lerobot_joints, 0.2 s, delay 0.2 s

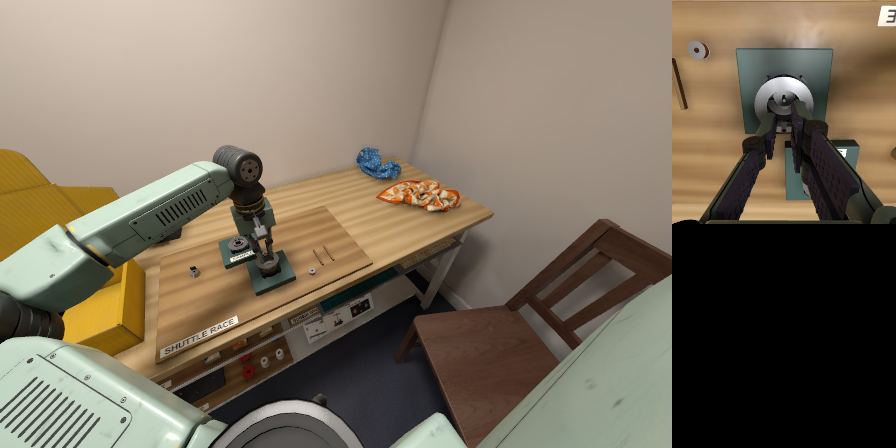R joints -48 102 80 110 75 95 116, 675 -68 92, 0 0 -100, 0 100 0, 14. Torso joints 600. Base. Camera 230 -41 538, 66 -36 -65, -48 -88 0
{"j1.pos": -48.0, "j2.pos": 101.9, "j3.pos": 80.2, "j4.pos": 110.1, "j5.pos": 75.3, "j6.pos": 95.1, "j7.pos": 116.3, "grip.pos": 12, "t1.pos": 600.1, "forward.pos": 0.0, "left.pos": 0.0, "turn_left.pos": 0.0}

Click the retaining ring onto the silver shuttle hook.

{"j1.pos": -48.0, "j2.pos": 101.7, "j3.pos": 80.5, "j4.pos": 110.3, "j5.pos": 75.5, "j6.pos": 94.9, "j7.pos": 116.2, "grip.pos": 6, "t1.pos": 600.1, "forward.pos": -0.2, "left.pos": 0.2, "turn_left.pos": 0.0}
